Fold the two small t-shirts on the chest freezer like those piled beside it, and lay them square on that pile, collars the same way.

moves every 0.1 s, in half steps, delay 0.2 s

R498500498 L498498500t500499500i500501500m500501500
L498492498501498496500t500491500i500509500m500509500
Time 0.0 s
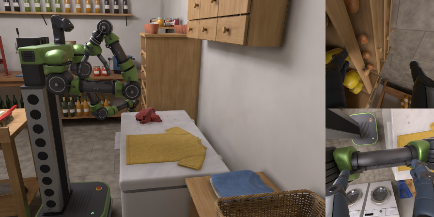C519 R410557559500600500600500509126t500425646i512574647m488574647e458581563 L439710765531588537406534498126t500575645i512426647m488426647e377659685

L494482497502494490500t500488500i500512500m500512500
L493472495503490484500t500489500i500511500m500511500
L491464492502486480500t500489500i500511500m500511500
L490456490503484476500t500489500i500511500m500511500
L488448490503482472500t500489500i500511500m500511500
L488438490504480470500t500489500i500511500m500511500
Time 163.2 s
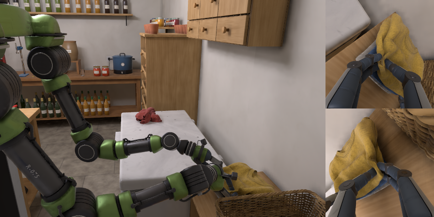C519 R564644428564574521475545414000t500488645i512502647m488505647e442619376 L558644461568573505563446445001t500515646i512497647m488496647e423621472

hold
R500490500500502502500 L500488500500500502500
R502480500499502506500 L502480500499500504500
R504472501499500506500 L504472501499500506500
R504468501498500508500 L504470503498500508500
R504466501498500508500 L504466503498500508500
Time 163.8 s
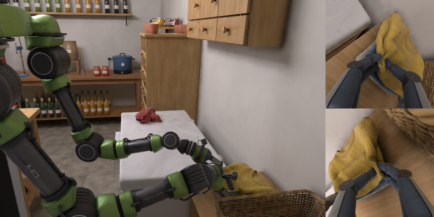C519 R565644429563575520474544414000t500488645i512502647m488505647e443619376 L559643461567574505564446445001t500515646i512497647m488496647e424621472

R506464501498500508500 L506464503498500508500
R508462502498500510500 L506460501498500510500
R508460502498500510500 L508460502498500510500
R510460502498500510500 L510460502498500510500
R512458502498500508500 L512458502498500508500
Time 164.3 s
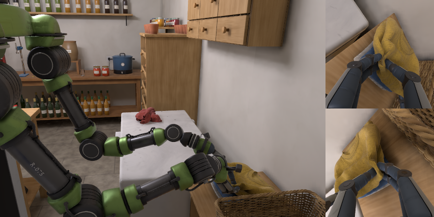C519 R566636429558579519472542414000t500488645i512502647m488505647e448616377 L560636461562578504567450445001t500515646i512497647m488496647e430619472

R514458501498500508500 L514456503498500508500
R516454503498500508500 L516454503498500508500
R518454503498500510500 L517454505498500508500
R520452504498500510500 L520454504498500510500
R522452504500500510500 L522452504498500510500
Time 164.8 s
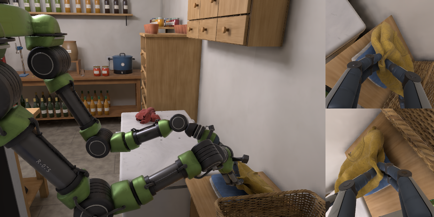C519 R569629429553583518470539413000t500488645i512502647m488505647e454613379 L563628462558582503570453446001t500515646i512496647m488496647e435616472

R524450505498500508500 L524450505498500510500
R526450505498502510500 L525448507498500510500
R529448506498502512500 L529448508500500512500
R531446506498500512500 L531446508498500512500
R533444506497500514500 L533446506497500514500
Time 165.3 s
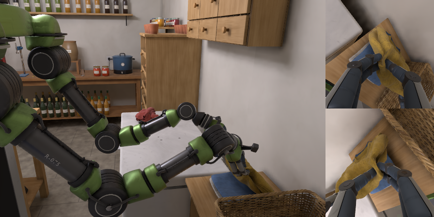C519 R574620430548586517467536413000t500488645i512502647m488505647e463607381 L568619462552585502573457446001t500514646i512496647m488496647e445610473

R534444504497500514500 L533444506497500514500
R529444506497500514500 L529444506497500514500
R520446504497500516500 L520446504497500514500
R508448502497500516500 L508446502497498516500
R488448498497500516500t500527485 L488446498497498516500
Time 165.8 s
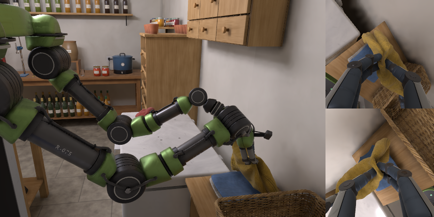C519 R581608432538591515463530412000t500488645i512502647m488505647e477593385 L575607464543591500577464447001t500514646i512496647m488496647e460598474

R469448494497500516500 L468446496497500516500
R451452491497500516500 L451452493497500518500
R443458489497502518500 L441460491497500518500
R439472488497502516500 L439474488497500516500
R441484489497500514500 L441486489498500512500
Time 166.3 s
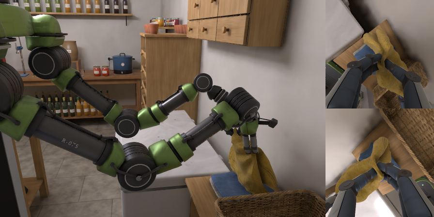C519 R577598431527595514460524411000t500488645i512502647m488505647e480589386 L571597463532595498581472448001t500514646i512496647m488495647e464593474

R443494489498500510500 L443494489500500510500
R443498489498500508500 L445498489500500508500
R443498489499500506500 L445498489498500508500
R443498489499500506500 L443498489498500508500
R443500489499500506500 L443500489
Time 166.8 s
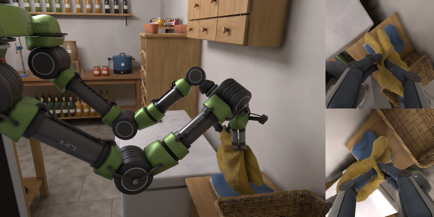C519 R565596429520597512458519411000t500488644i512502647m488505647e477593385 L559595461524597497583478448001t500514646i512496648m488495647e461597473

R443500489498500508500 L443500489501500506500t500470483
R443502489 L443502489499500506500
R443502491497500507500 L443500489499500506500
R443502491 L443502489499500506500
R445502491499500506500 L445502489499500506500
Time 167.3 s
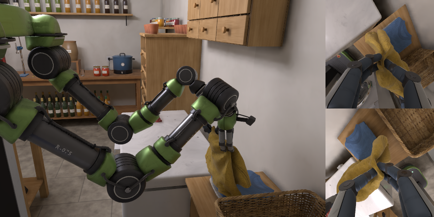C519 R555596427516598511458517411000t500488644i512502647m488505647e473597385 L549595459521598497583481448001t500514646i512496648m488495647e457601472

R445504489499500506500 L445504489501500506500
R445504489499500506500 L445504489501500506500
R447506490499500506500 L447506490499500506500
R447506490499500506500 L447508492499500506500
R449508490499500506500 L449508492499500506500
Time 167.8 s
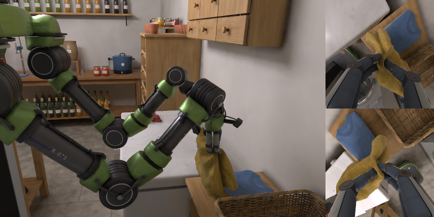C519 R544597425512599510457514411000t500488644i512502647m488505647e468602384 L538596457517598496584484448001t500514646i512496648m488495647e452605471

R449506490 L449508492499500506500
R451508491497500506500 L451508491499500506500
R451508491 L451508491
R453510491 L453508491501500504500
R455510491499500504500 L455510491501500504500
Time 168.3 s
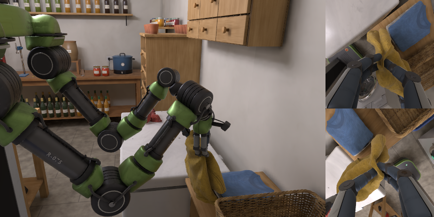C519 R533599423509599509457512411000t500488644i512502647m488505647e462607383 L526598455513599495585487448001t500514646i512496648m488495647e446610470

R457510492499500504500 L457510492499500504500
R459510492499500504500 L459510492499500504500
R461510492499500504500 L461510492499500504500
R463508493499500504500 L463510493499500504500
R465508493499500504500 L465510493499500504500
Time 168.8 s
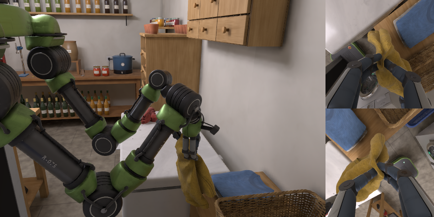C519 R524601421506599508456510411000t500488644i512502647m488505647e457611381 L518601453510599495585489448001t500514646i512496648m488495647e441613470

R467508494499500504500 L469508494499500504500
R476506495 L476504495
hold
hold
hold
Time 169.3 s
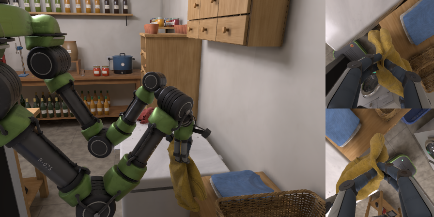C519 R518603420504600508456509411000t500488644i512502647m488505647e453613380 L512602452508600495585490448001t500514646i512496648m488495647e438615469

hold
hold
hold
R498490500e502492500 L498492500e500492500
R498476500e502476500 L498476500e500478500
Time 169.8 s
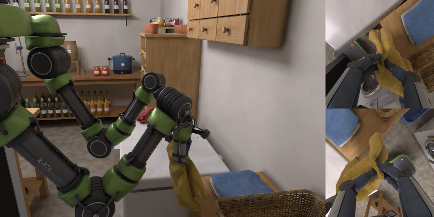C519 R518603420504600508456509410000t500488644i512502647m488505647e453613380 L511603452508600495585491448001t500514646i512496648m488495647e437615469

R498456500e502458500 L498458500e502460500
R498442500e506446503 L498440500e506446499
R496434499e507440503 L496434499e508440500
R496436499e506442503 L496436499e506442499
R498440500e504442503 L498440502e504444501
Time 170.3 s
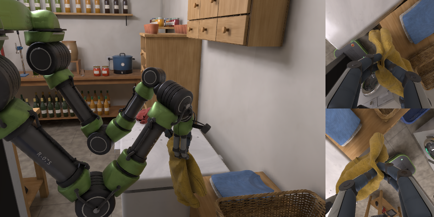C519 R518596420504600508456509411000t500488644i512502647m488505647e454606381 L512596452508600495585491448001t500514646i512496648m488495647e438607469

R498450500e498446500 L498450502e498448502
R498466500e494458499 L498466502e492458500
hold
hold
hold
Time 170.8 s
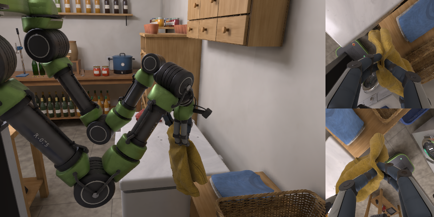C519 R518586420504600508456509410000t500488644i512502647m488505647e453596380 L511585452508600495585491448001t500514646i512496648m488495647e437598469

hold
hold
B500505500
B499514500
B498524500
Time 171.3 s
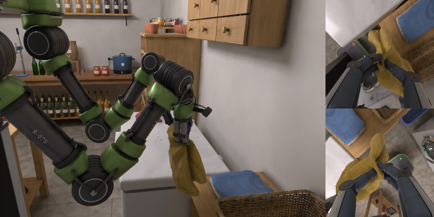C519 R518586420504600508456509410000t500488644i512502647m488505647e453596380 L512585452508600495585491448001t500514646i512496648m488495647e437598469

B497532499
B497540499
R497498507 B497548500
B496554500
B495559499
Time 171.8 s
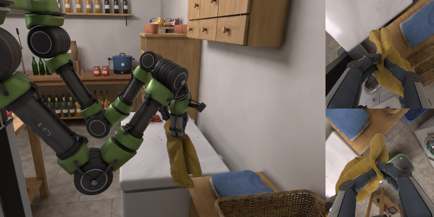C519 R514586433504600508456509411000t500488644i512502647m488505647e450596394 L508585465508600495585491448001t500514646i512496648m488495647e434598483

B495562499
B496565499
B495567500
B495568500
B495566499
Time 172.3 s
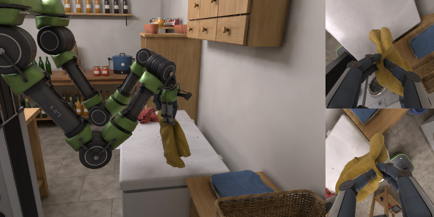C519 R508586464504600508456509411000t500488644i512502647m488505647e443596425 L502585496508600495585491448001t500514646i512496648m488495647e428598514

B495563499
B495560499
B496555500
B497549500
B497542500
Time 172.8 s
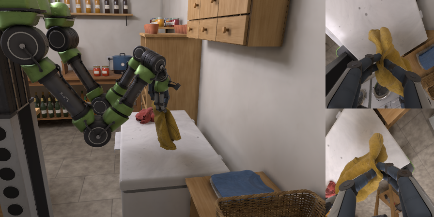C519 R500586499504600508456509411000t500488644i512502647m488505647e436596460 L494585531508600495585491448001t500514646i512496648m488495647e420598549

B497534499
B498526499
B499517500
B499508500
hold
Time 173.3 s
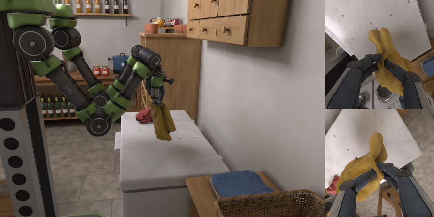C519 R496586521504600508456509411000t500488644i512502647m488505647e431596482 L490585553508600495585491448001t500514646i512496648m488495647e416597571

hold
hold
hold
hold
hold
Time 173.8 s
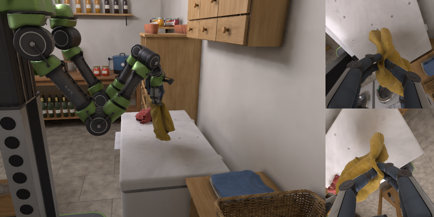C519 R495586521504600508456509411000t500488644i512502647m488505647e431596482 L490585553508600495585491448001t500514646i512496648m488495647e415597571

hold
hold
hold
hold
hold
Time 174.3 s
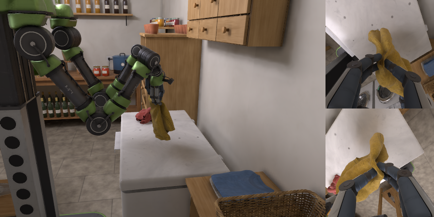C519 R495586521504600508456509411000t500488644i512502647m488505647e431596483 L490585554508600495585491448001t500514646i512496648m488495647e415598572

hold
hold
R490502500500502502500 L490502498500502502500
R482504499 L482504499
R472508497499504504500 L474508497499504504500
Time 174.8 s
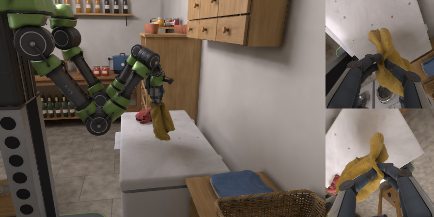C519 R495586521504600508455509411000t500488644i512502647m488505647e431596483 L489585554507600495585491447001t500514646i512496648m488495647e415598572

R468508496499504504500 L470510498499504504500
R462510497499506506500 L466514498499506506500
R460514496499506506500 L462516497499506506500
R458516496499506506500 L460518496498506508500
R456518496498506508500 L456518496498506508500
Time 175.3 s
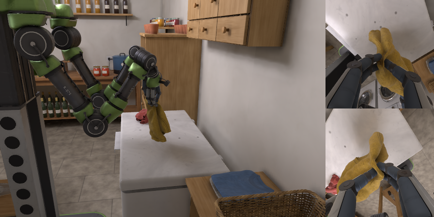C519 R489588521501600507452507412000t500489644i512502647m488506647e426598482 L484588553504600494583493445001t500514646i512496648m488495647e412599572

R454518495498506508500 L454520495498508508500
R452520495497506507500 L454522495498508508500
R450522495497508507500 L452524495498508508500
R450522495498508508500 L452524495498508508500
R450524495498508508500 L451524493498508508500
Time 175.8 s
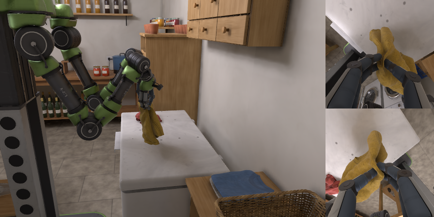C519 R480592520496600506448503414000t500489644i512502647m488506647e419602481 L475592552498600493580497441001t500514646i512496648m488495647e405602573

R450524495498506510500 L452526493498508510500
R452524495498506510500 L452526493498506512500
R452526495498504512500 L454526495498504512500
R456526494498502512500 L456526496500502512500
R458526494498500512500 L458526494500500512500
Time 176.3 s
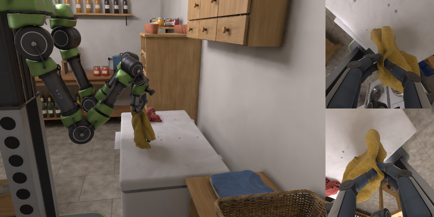C519 R470598519490599505444498417000t500489644i512502647m488506647e411605478 L465598551491599492577501437001t500514645i512496648m488495647e398605573

R460524494498500512500 L462526495498500512500
R462524495498500512500 L464524495498500510500
R464522495498500510500 L466522496498500510500
R469522494498500508500 L469520494498500508500
R472520495500500508500 L472518495498500508500
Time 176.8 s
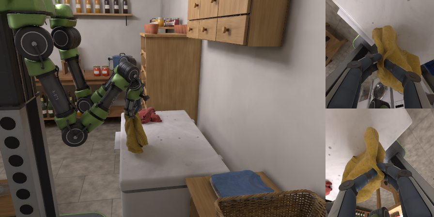C519 R462603518482598503445492417000t500489644i512502647m488506647e405606476 L457603550484598491577507437001t500514645i512496648m488495647e391607574

R476518495 L476516495499500506500
R484510497499500504500
hold
L496500499
hold
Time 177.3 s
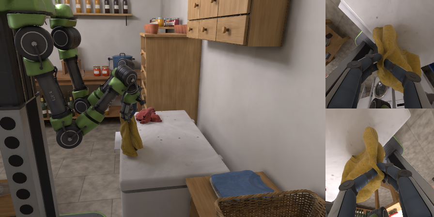C519 R458606517478597503445490417000t500489644i512502647m488506647e402607474 L453606549480597490577509437001t500514645i512496648m488495647e387607574

hold
hold
hold
R498500500
L498500498
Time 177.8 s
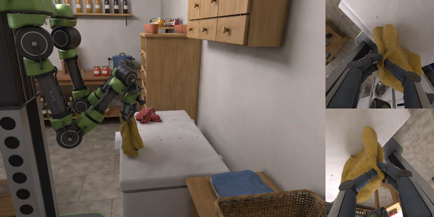C519 R458606517478597503445490417000t500489644i512502647m488506647e402607474 L453606549480597490577509437001t500514645i512496648m488495647e387608574

hold
hold
hold
hold
hold
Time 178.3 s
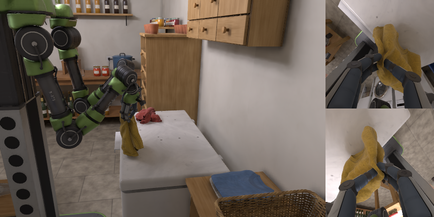C519 R458606517478597503445490417000t500489644i512502647m488506647e402607474 L453606549480597490577509437001t500514645i512496648m488495647e387608574

hold
hold
hold
hold
hold
R504504499 L502504500
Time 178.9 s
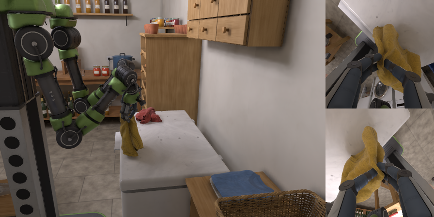C519 R458606517478597503445490417000t500489644i512502647m488506647e402607474 L453606549480597490577509437001t500514645i512496648m488495647e387608574

R508510500 L508510502502498500500
R514516501 L514516503
R518518503 L518518503
R520518504 L520518504500498500500
R522520504 L522518504
R524520503 L524518505500496500500
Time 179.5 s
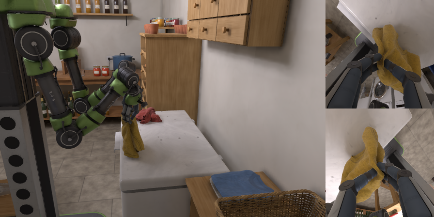C519 R461609517478597503445490417000t500489644i512502647m488506647e402607474 L456609549479597491577510437001t500514645i512496648m488495647e388607574

R526520503 L526518505
R528516503 L530518504
R532516504 L532518504502498500500
R536514505500500500500 L534516504
R538514505500500502500 L538514505
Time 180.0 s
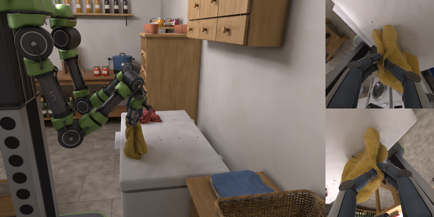C519 R466613518478597503445490417000t500489644i512502647m488506647e404607475 L462613550479597490578510439001t500514645i512496648m488495647e390607574

R540512506 L540512506500500500500
R542512506500500502500 L542512506500500502500
R544512506 L544512506
R546512507500500502500 L546512507500500502500
R548512507 L547512509500500502500
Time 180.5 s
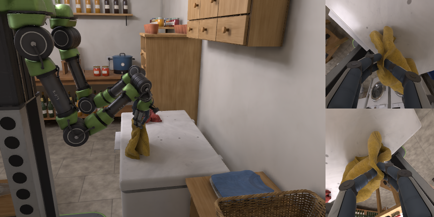C519 R474616519476597503445489417000t500489644i512502647m488506647e409606476 L469616551478597490579512439001t500514645i512496648m488495647e395606574

R548514507502502502500 L547512509
R548516505 L548514507500500502500
R546518505500500502500 L546518507500500502500
R546520507500500502500 L546520507500500502500
R546522507500500502500 L546522507500500502500
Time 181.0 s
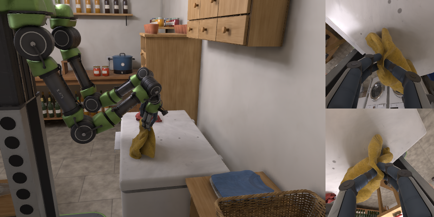C519 R484619520474597503445488417000t500489644i512502647m488506647e416603478 L479619553476597490578513439001t500514645i512496648m488495647e402604574

R546524507500500502500 L546524507500500502500
R546526507500500502500 L546526507500500502500
R544526506500500502500 L544528506500500502500
R542528506500500502500 L542528506500500502500
R540528506 L540528506500500502500
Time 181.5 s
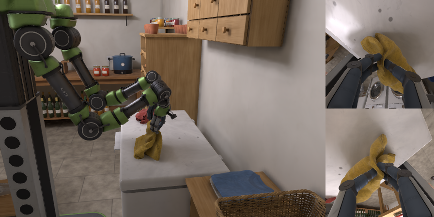C519 R495624522472596502446486417000t500489644i512502647m488506647e425599480 L490624554474596490578514439001t500514645i512496648m488495647e411600575

R538530505500500502500 L538530505
R536532505500500502500 L538532505500500502500
R536532505 L535532507
R534534504500500502500 L533532506500500502500
R532532504 L529534506
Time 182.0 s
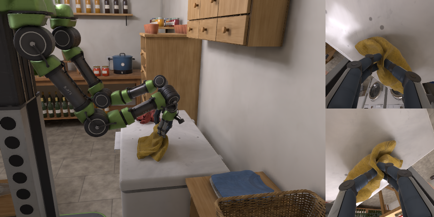C519 R502630523470595502446485417000t500489644i512502647m488506647e430597481 L497630555472596489578516439001t500514645i512496648m488495647e416597575

R528534503500500502500 L530534504500500502500
R528532503 L528534503
R526532503500502502500 L526532505
R524532503 L524532505500500502500
R520530502 L520530504
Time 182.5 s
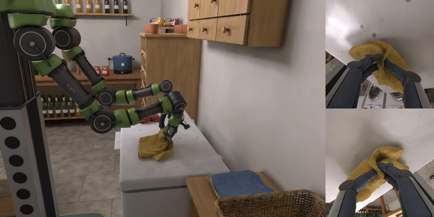C519 R510638524468595502447484417000t500489644i512502647m488506647e436592483 L505638556470595489577517439001t500514645i512496648m488495647e422594575

R518530503500500500500 L520528504
R518528503 L516528503
R516528503 L516526503
R514524501 L514526501
R512522500 L512524500
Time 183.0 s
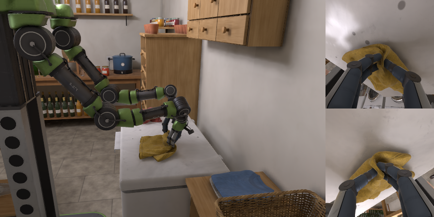C519 R514644525468595502446483417000t500489644i512502647m488506647e440590484 L509644557469594489577518439001t500514645i512496648m488495647e426591576

R510522500 L510522502
R508520502 L510518502
R506512501 L506512501
R502506500
L498502500
